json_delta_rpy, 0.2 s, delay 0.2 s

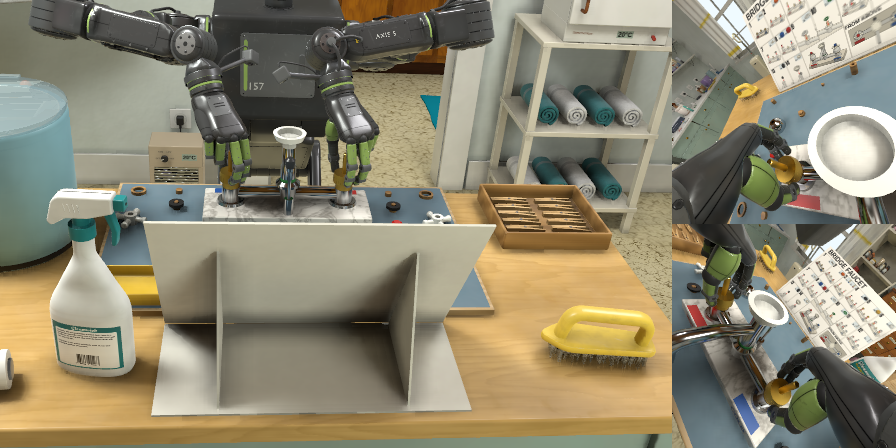R 492 -98 98, 0 0 -100, 88 47 0, 39, tips 16 20 124, 24 74 126, 6 74 126, -10 41 57, -22 41 51. L 492 106 98, 0 0 -100, -89 -46 0, 40, tips 14 -19 124, 25 -74 126, 6 -74 126, -10 -41 57, -22 -41 51. Base. Camera 1774 -72 744, -86 11 -50, 9 99 7

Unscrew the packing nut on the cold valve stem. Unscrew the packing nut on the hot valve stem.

{"right": {"position": {"x": 0.4, "y": 1.1, "z": 0.2}, "rotation": {"roll": 0.1, "pitch": 0.1, "yaw": -21.6}, "grip": 0.42, "thumb": {"thumb_x": -1.0, "thumb_y": 0.6, "thumb_z": 0.0}, "ring": {"ring_x": 0.0, "ring_y": -0.5, "ring_z": 5.0}, "little": {"little_x": 0.2, "little_y": -1.4, "little_z": 4.3}}, "left": {"position": {"x": -0.4, "y": 0.4, "z": 0.4}, "rotation": {"roll": 0.2, "pitch": -0.2, "yaw": -21.7}, "thumb": {"thumb_x": 0.0, "thumb_y": -1.1, "thumb_z": 0.0}, "middle": {"middle_x": 0.0, "middle_y": 1.0, "middle_z": -1.0}, "ring": {"ring_x": 0.1, "ring_y": 0.7, "ring_z": 3.0}, "little": {"little_x": -0.2, "little_y": 0.0, "little_z": 1.2}}}
